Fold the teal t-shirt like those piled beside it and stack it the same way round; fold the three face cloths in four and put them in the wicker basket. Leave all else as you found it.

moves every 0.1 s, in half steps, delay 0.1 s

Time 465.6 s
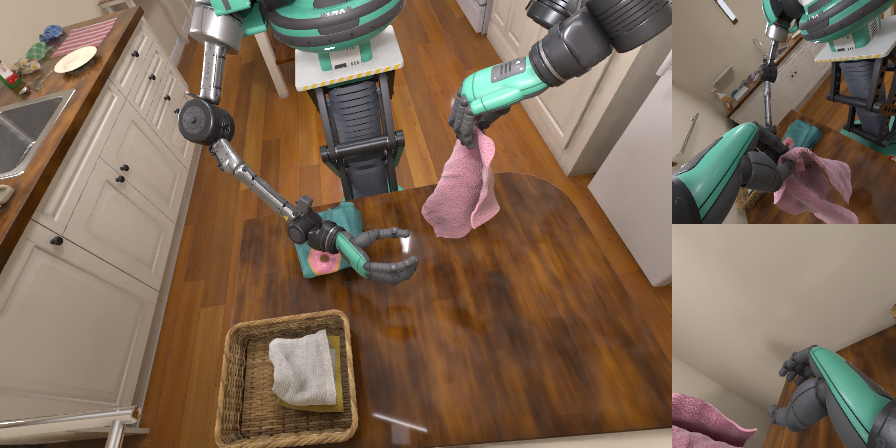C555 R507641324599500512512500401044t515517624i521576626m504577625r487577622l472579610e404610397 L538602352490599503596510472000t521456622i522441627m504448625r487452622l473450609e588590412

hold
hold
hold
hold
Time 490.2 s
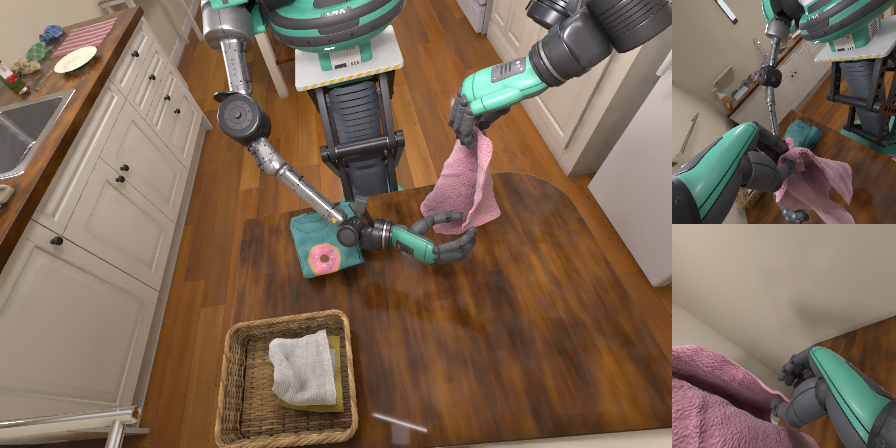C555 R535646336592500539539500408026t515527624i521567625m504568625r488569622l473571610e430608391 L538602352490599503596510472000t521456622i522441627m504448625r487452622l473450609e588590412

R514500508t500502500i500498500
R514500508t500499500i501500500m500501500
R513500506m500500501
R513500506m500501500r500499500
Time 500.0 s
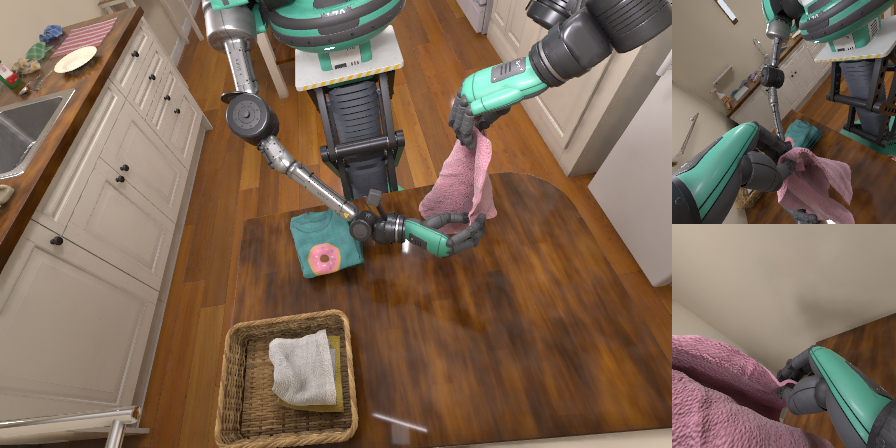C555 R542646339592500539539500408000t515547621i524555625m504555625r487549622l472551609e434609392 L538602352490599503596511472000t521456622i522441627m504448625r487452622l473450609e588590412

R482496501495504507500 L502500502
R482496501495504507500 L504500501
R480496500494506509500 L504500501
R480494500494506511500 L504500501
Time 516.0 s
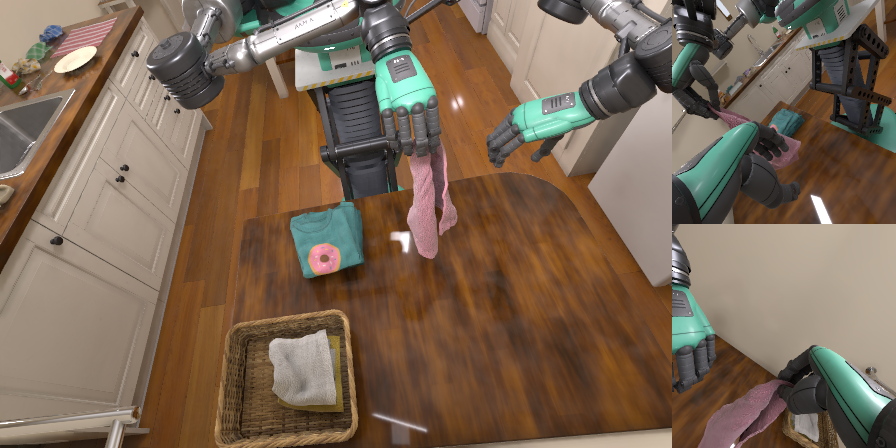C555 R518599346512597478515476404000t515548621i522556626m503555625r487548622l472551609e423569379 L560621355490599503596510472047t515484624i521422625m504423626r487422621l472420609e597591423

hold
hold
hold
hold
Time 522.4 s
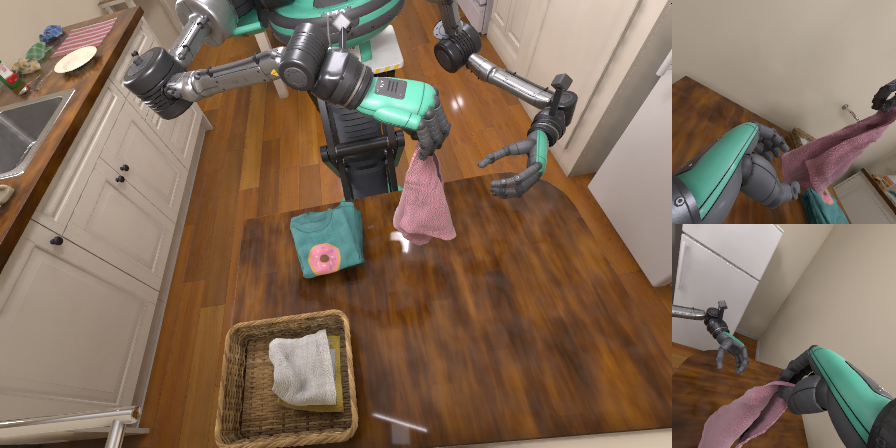C555 R518598348525597502594476477000t514549621i520556626m503555625r487548622l472551609e407574382 L555644364403517483482500598045t515483624i521423625m504423626r487422621l472421609e557637469

R498500502502482500500 L490500500
R500498500500484500500 L492500500
R500498500500488500500 L494500499
R500498500500494500500
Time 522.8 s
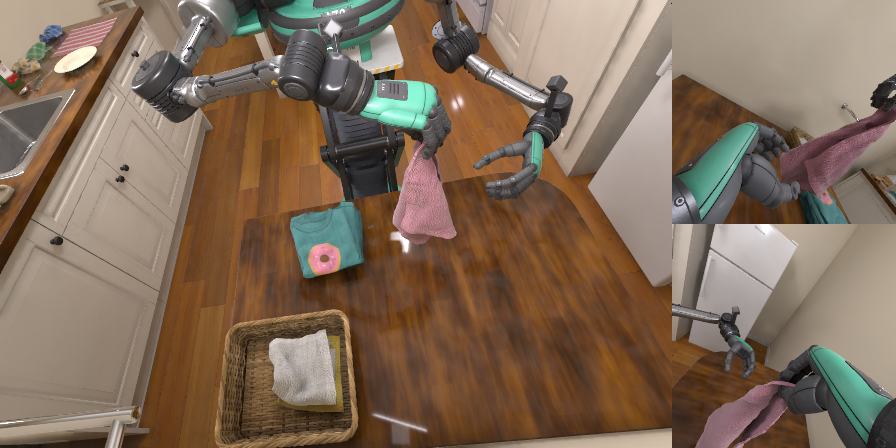C555 R518598348525597506596476489000t514549621i520556626m503555625r487548622l472551609e409576382 L552644363403517483482500598045t515483624i521423625m504423626r487422621l472421609e556637470

Rt506526485
hold
hold
hold
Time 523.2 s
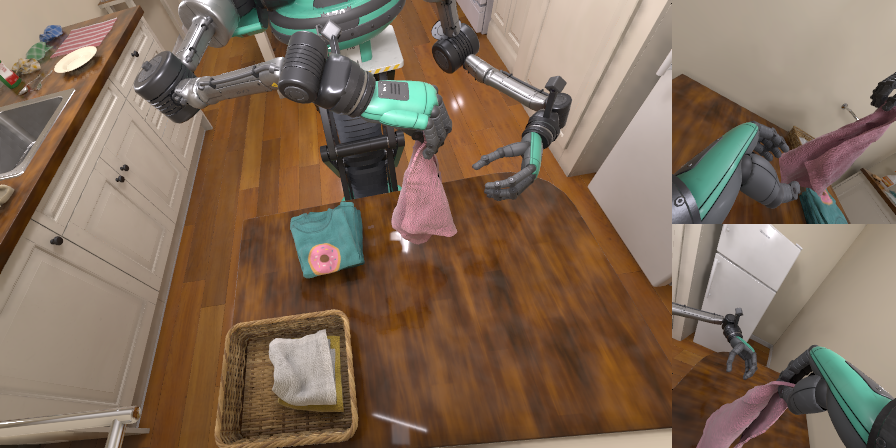C555 R518598348525597507597476491000t514549621i520556626m503555625r487548622l472551609e410576381 L552645363403517483482500598045t515483624i521423625m504423626r487422621l472421609e556637470

hold
hold
hold
R500500500500496500500
R500500500500492500500
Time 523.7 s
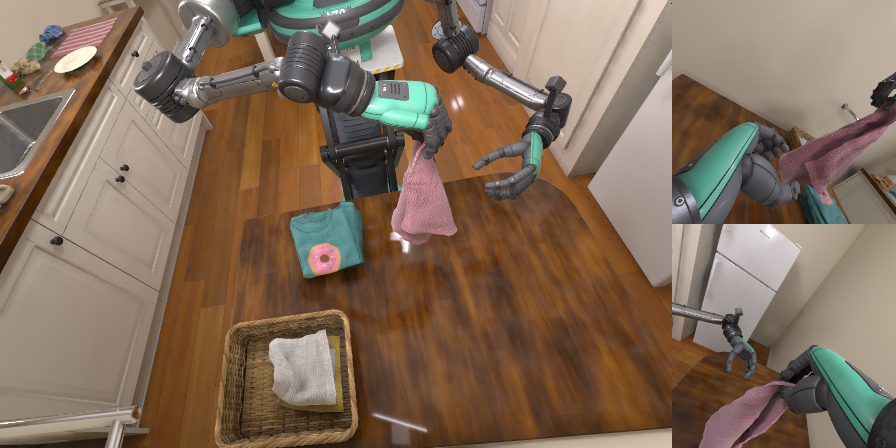C555 R518598348525597507597476492000t514549621i520556626m503555625r487548622l472551609e410576381 L552645363403517483482500598045t515483624i521423625m504423626r487422621l472421609e556637470

R500500502500488500500
R500500502500488500500
R500500500500486500500
R500498500500484500500
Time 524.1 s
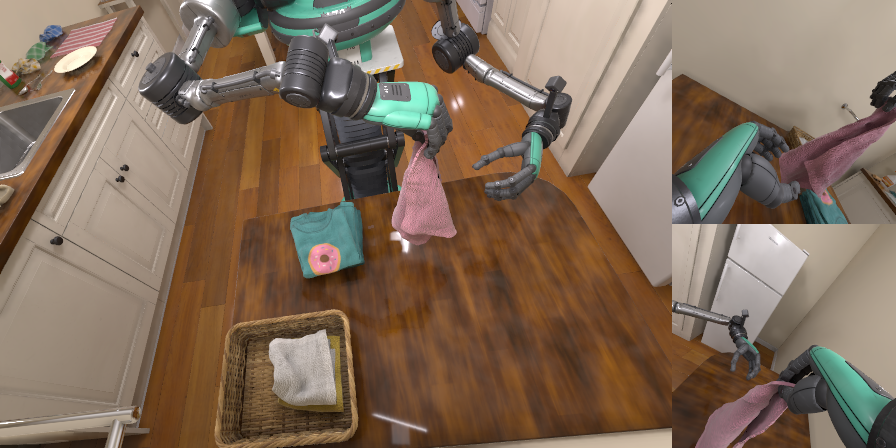C555 R518599348524597509597476499000t514549621i520556626m503555625r487548622l472551609e411577381 L552645363403517483482500598045t515483624i521423625m504423626r487422621l472421609e556637470

R500498498500482500500
R500498500500482500500
R500500500500482502500
R500500500500482502500
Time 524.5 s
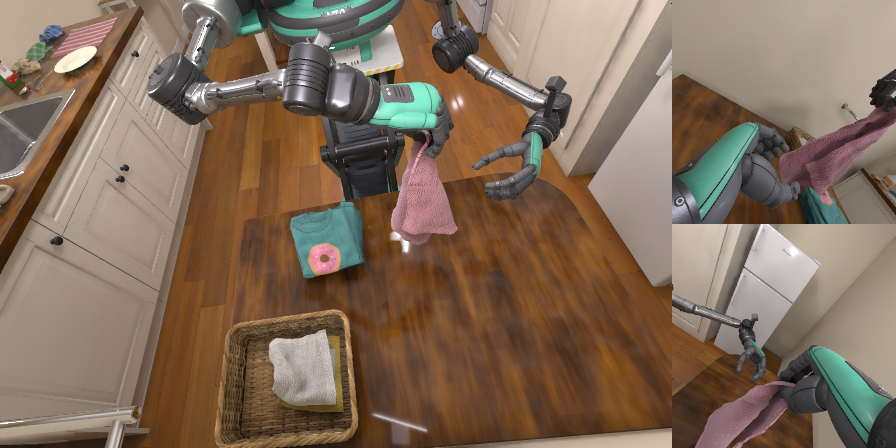C555 R518598348523597512596476511000t514549621i520556626m503555625r487548622l472551609e415577380 L552645363403517483482500598045t515483624i521423625m504423626r487422621l472421609e556637470

R500498500500482500500
R502498500500482500500
R500500500500482500500
R500498500500482500500
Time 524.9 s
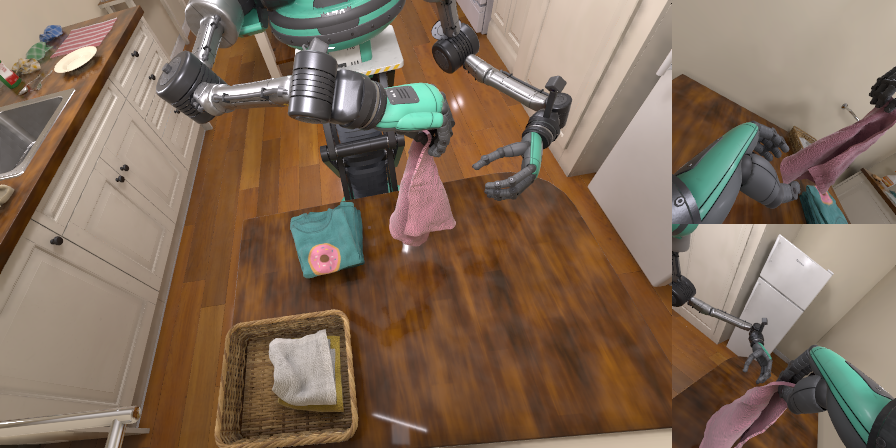C555 R518598348521597515594476524000t514549621i520556626m503555625r487548622l472551609e420577380 L552645363403517483482500598045t515483624i521423625m504423626r487422621l472421609e556637470

R500498500500484500500
R500498500500486500500
R500500500500490500500
R500500500500492500500
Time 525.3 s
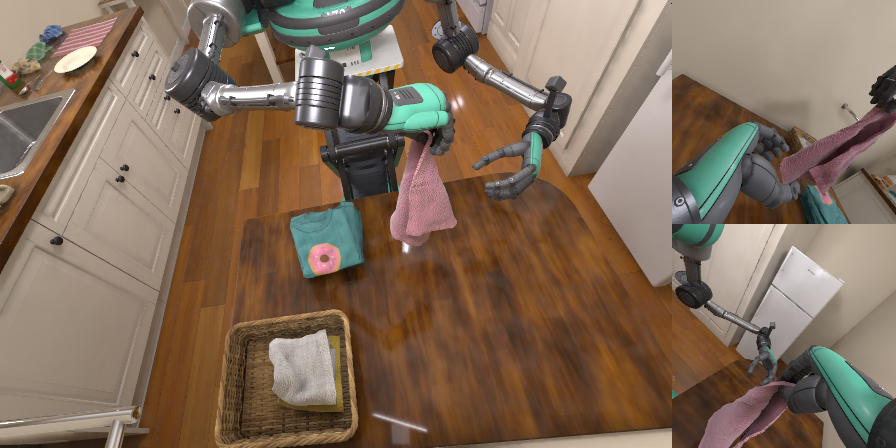C555 R518598348519597517591476534000t514549621i520556626m503555625r487548622l472551609e425577379 L552645363403517483482500598045t515483624i521423625m504423626r487422621l472421609e556637470

hold
R500498500500498500500
hold
hold
hold
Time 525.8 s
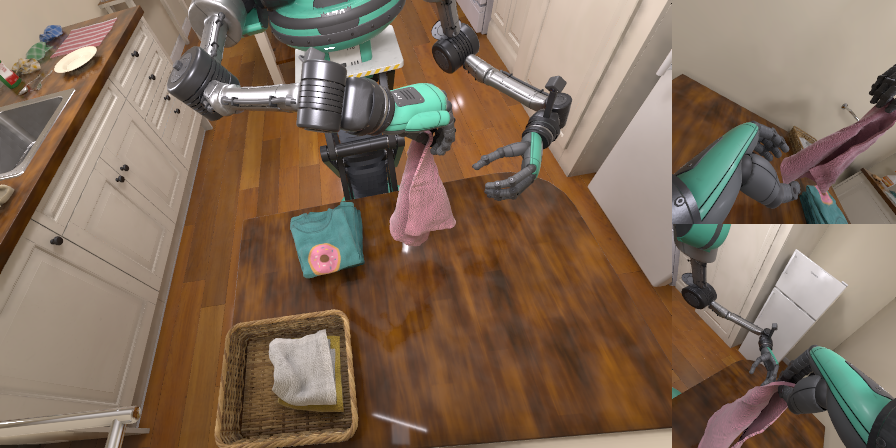C555 R518598348519597517590476536000t514549621i520556626m503555625r487548622l472551609e426576379 L552645363403517483482500598045t515483624i521423625m504423626r487422621l472421609e556637470

hold
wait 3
R498500502499500496500
R498500502497502493500
R496500501496504489500
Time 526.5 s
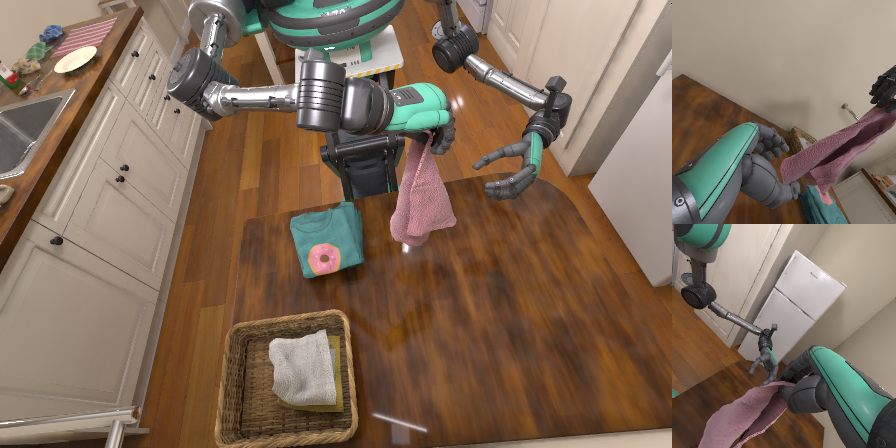C555 R518598348521596517590475536000t514549621i520556626m503555625r487548622l472551609e426577379 L552645363403517483482500598045t515483624i521423625m504423626r487422621l472421609e556637470

R496498501496506489500e472510503
R496500501495506487500
R498498500495506485500
R496500501495506483500
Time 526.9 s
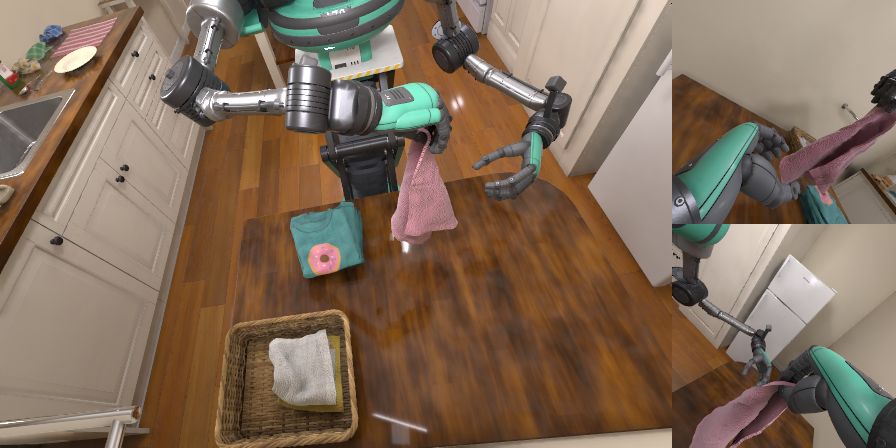C555 R518598348530595512589468533000t514549621i520556626m503555625r487548622l472551609e420579380 L552645363403517483482500598045t515483624i521423625m504423626r487422621l472421609e556637470

R496500501494506481500
R494500501494508481500
R496500503494508479500
R496500503492508479500
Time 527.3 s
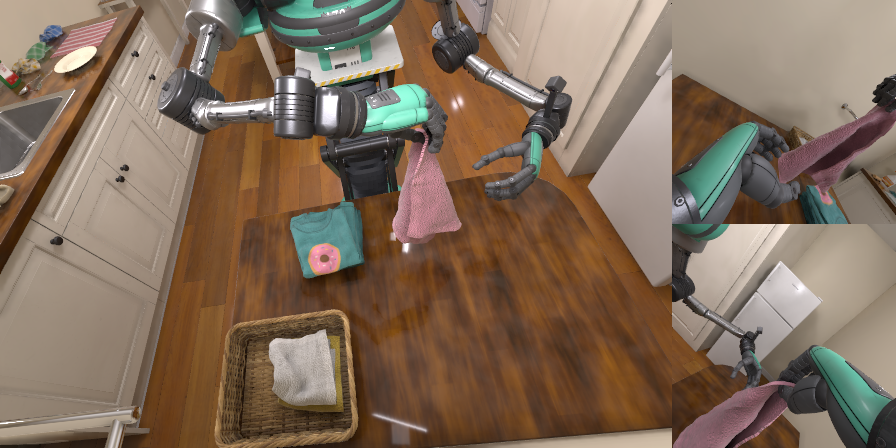C555 R518598348543590506585457530000t514549621i520556626m503555625r487548622l472551609e414585382 L552645363403517483482500598045t515483624i521423625m504423626r487422621l472421609e556637470

R496502503492510479500
R496500503492510479500
R496502503494508477500
R496500501494508477500e474530521
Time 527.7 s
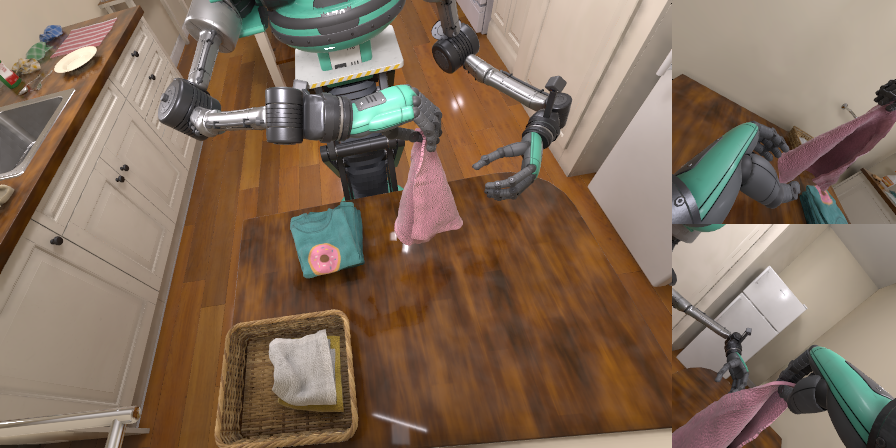C555 R517598348556583497580446527000t514549621i520557626m503555626r487548622l472551609e407592386 L552645363403517483482500598045t515483624i521423625m504423626r487422621l472421609e556637470

R496502501492510477500
R496502503492510477500
R496502503494508479500i499477489
R496500503494508479500
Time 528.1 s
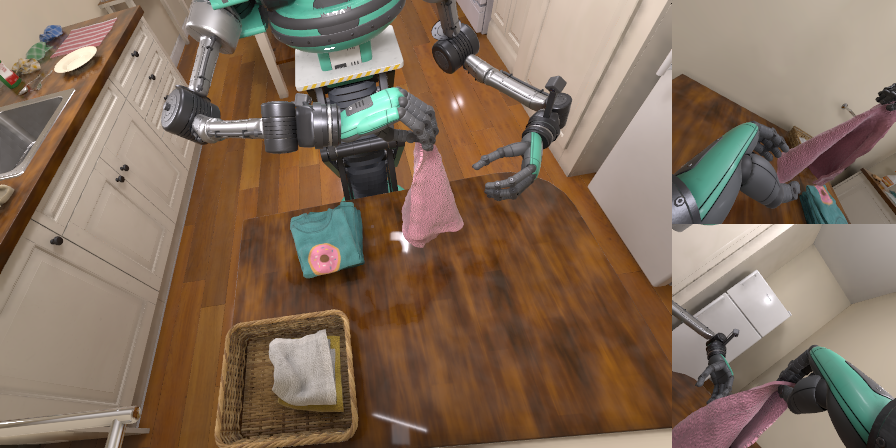C555 R517598348569572489572435525000t514549621i520557626m503555626r487548622l472551609e402599391 L552645363403517483482500598045t515483624i521423625m504423626r487422621l472421609e556637470

R498502502492508479500
R498502502492508481500
R498502502494508481500
R498502502495508483500
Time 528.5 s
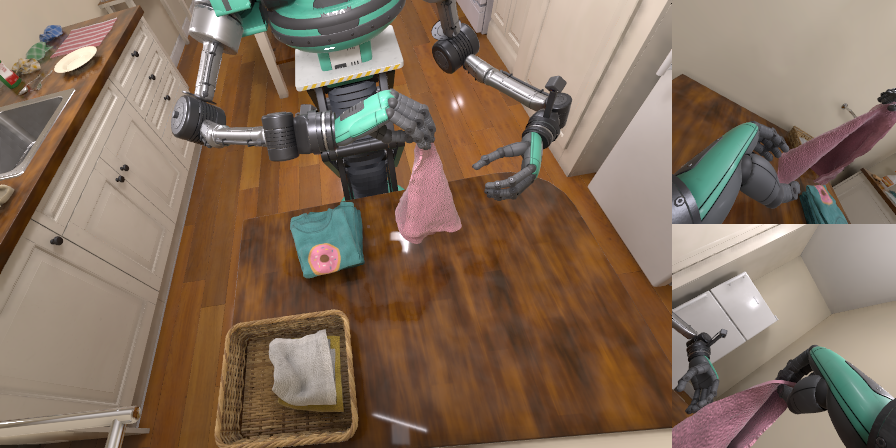C555 R517598348577560481563427524000t515549621i523557626m503556626r487548622l472551609e401606397 L552645363403517483482500598045t515483624i521423625m504423626r487422621l472421609e556637470

R498502502495506483500
R498500502495506485500
R498500502495506487500
R500500500496506489500
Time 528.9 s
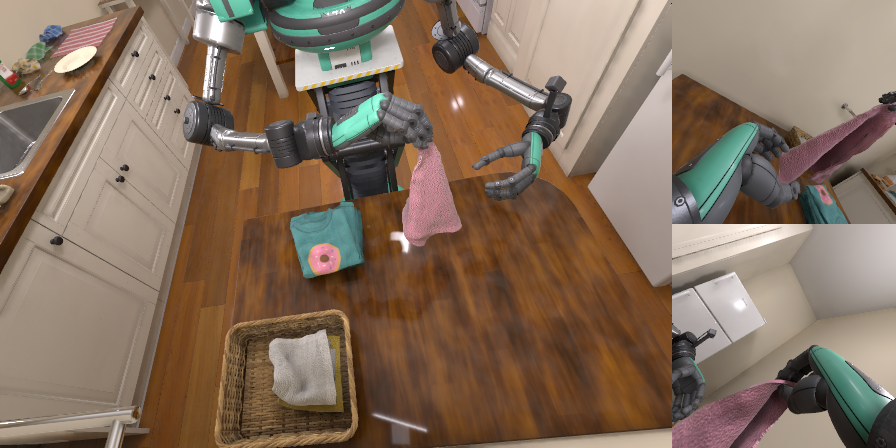C555 R517598348583550475556420524000t515549621i523557626m503556626r487548622l472551609e401614402 L552645363403517483482500598045t515483624i521423625m504423626r487422621l472421609e556637470

R500502500497504493500
R498500500497502496500
hold
R500500500
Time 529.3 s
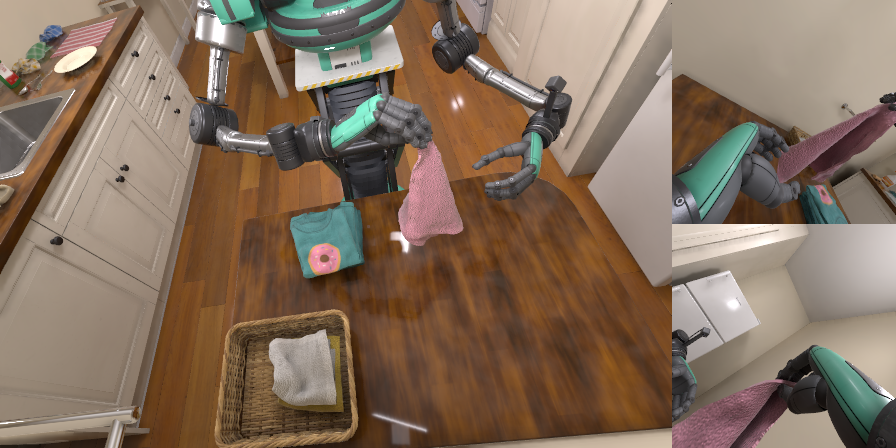C555 R516598348584546471552418524000t515549621i523557626m503556626r487548622l472551609e402617405 L552645363403517483482500598045t515483624i521423625m504423626r487422621l472421609e556637470

hold
hold
hold
hold
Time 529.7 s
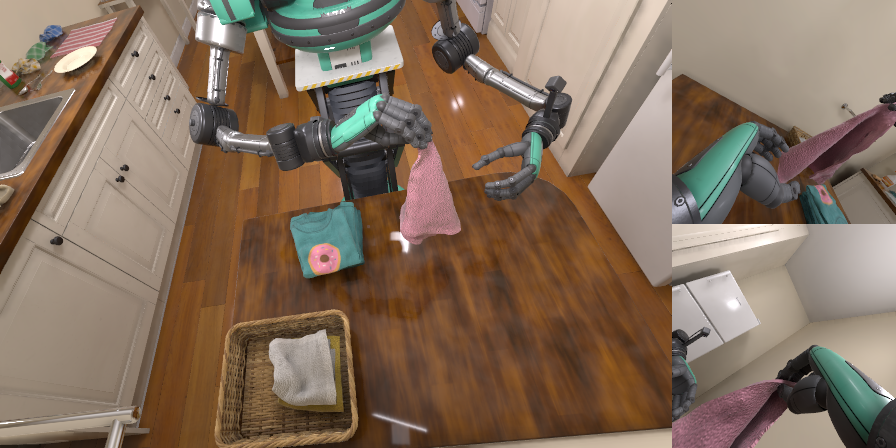C555 R516598348584546471552418525000t515549621i523557626m503556626r487548622l472551609e402617405 L552645363403517483482500598045t515483624i521423625m504423626r487422621l472421609e556637470

hold
hold
hold
hold
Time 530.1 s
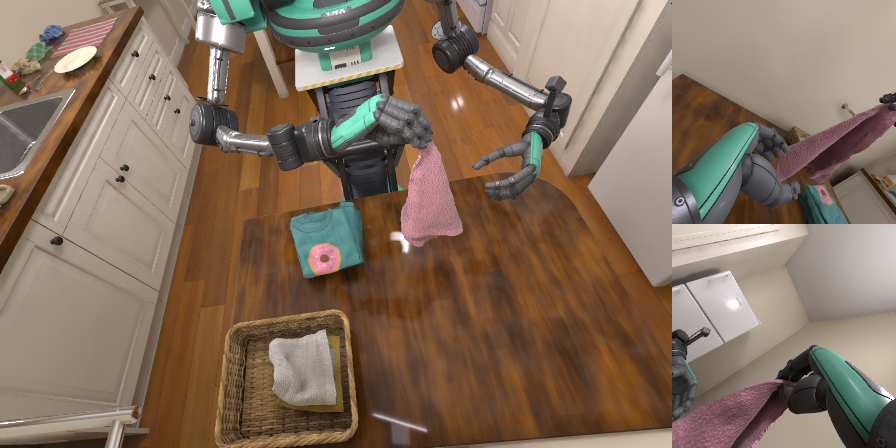C555 R516598348584546471552418525000t515549621i523557626m503556626r487548622l472551609e402617405 L552645363403517483482500598045t515483624i521423625m504423626r487422621l472421609e556637470

hold
hold
hold
hold
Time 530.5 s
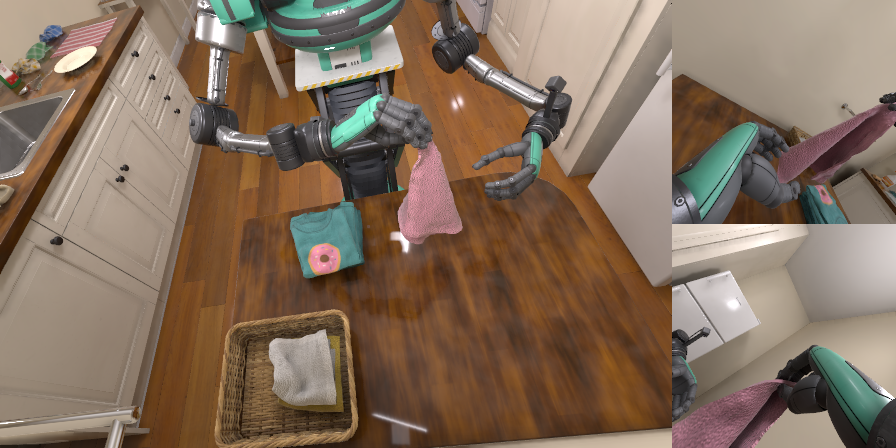C555 R516598348584546471552418525000t515549621i523557626m503556626r487548622l472551609e402617405 L552645363403517483482500598045t515483624i521423625m504423626r487422621l472421609e556637470

hold
L494500501t500499500i500501500m500501500r500501500l500501500e503496506
L488500502t500498500i500502500m500502500r500503500l501502500e505496513
L485500505500498500500t500495499m500502499e503496518
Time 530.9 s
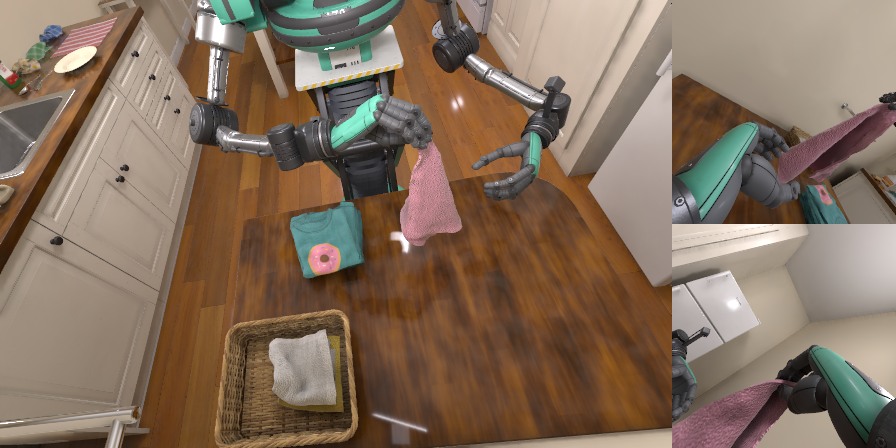C555 R516598348584546471553419525000t515549621i523557626m503556626r487548622l472551609e402617405 L551645363403517483482500598044t515483624i521424625m504424626r487423621l472422609e556637470

L483502505500496500500t500498500i500502500m500503500l500502500e500496522
L480502504498494500500t500497500i500502500m500502500r500502500l500502500e498496523
L478502504498494502500t501492499i500505499m500503499r500503500l500503500e496496521
L476502505500496502500t500499500i500501500m500501500e496496521
